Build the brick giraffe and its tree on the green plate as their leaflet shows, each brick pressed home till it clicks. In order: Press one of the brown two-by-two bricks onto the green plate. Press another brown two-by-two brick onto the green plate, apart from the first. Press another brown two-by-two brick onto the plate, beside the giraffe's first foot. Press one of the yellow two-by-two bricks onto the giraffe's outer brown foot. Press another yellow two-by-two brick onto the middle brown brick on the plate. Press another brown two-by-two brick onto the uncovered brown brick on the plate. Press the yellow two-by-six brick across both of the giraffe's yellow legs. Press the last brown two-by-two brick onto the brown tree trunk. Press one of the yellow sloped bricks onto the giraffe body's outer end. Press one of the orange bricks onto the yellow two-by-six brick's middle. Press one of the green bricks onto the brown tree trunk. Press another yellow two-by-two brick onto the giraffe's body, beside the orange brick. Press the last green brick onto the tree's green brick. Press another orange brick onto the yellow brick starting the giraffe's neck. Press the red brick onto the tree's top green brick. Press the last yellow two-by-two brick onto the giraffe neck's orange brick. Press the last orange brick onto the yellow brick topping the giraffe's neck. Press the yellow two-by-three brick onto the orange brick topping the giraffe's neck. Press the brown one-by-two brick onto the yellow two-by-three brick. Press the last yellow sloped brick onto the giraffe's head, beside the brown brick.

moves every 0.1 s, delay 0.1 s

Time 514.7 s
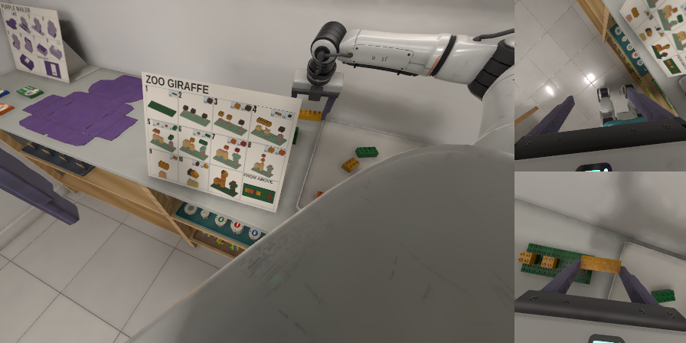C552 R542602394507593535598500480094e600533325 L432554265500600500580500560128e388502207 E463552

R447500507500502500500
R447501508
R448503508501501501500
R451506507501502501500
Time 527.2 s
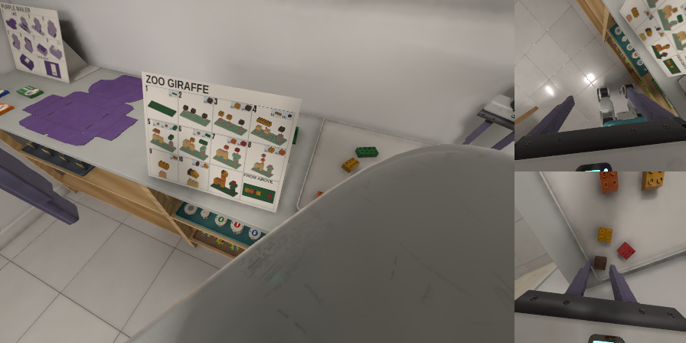C551 R673614359510599507442500581045e625538291 L432554265500600500580500560128e388502207 E463552

R500512501
R500509500
R500506500
hold
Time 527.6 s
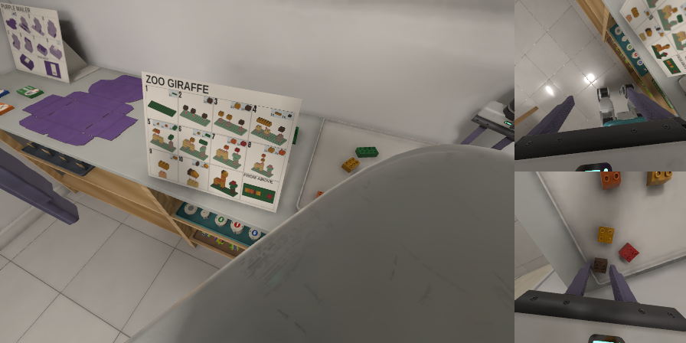C551 R673619359510599507442500581045e625539293 L432554265500600500580500560128e388502207 E463552

hold
R500500500
R500500500500500500475
hold
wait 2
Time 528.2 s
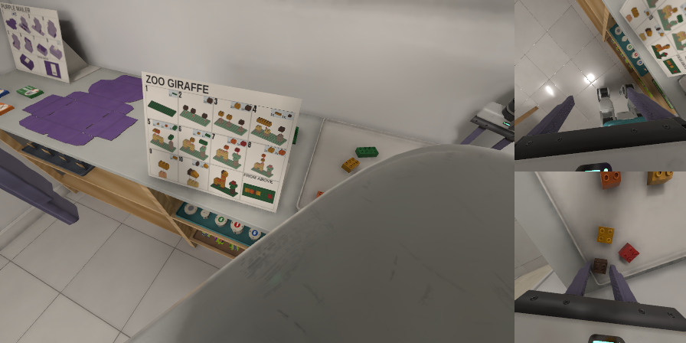C552 R673619359510599507442500581038e625540293 L432554265500600500580500560128e388502207 E463552

hold
hold
R500497500
R498490500
R490484502500498500500
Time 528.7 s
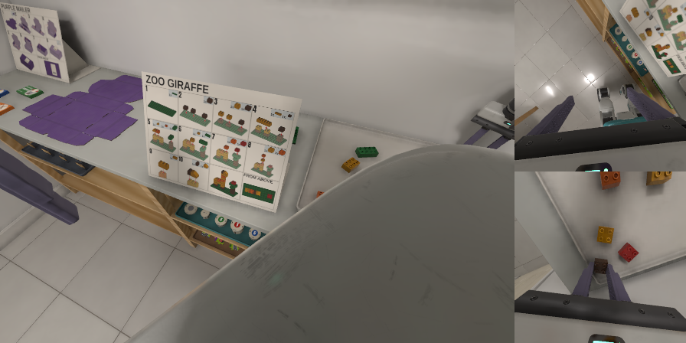C552 R673618359510599507442500581030e625539292 L432554265500600500580500560128e388502207 E463552

R478480506500496500500
R465481509500495500500e505495486
R456485511500494500500e504499488
R450491512500493501500
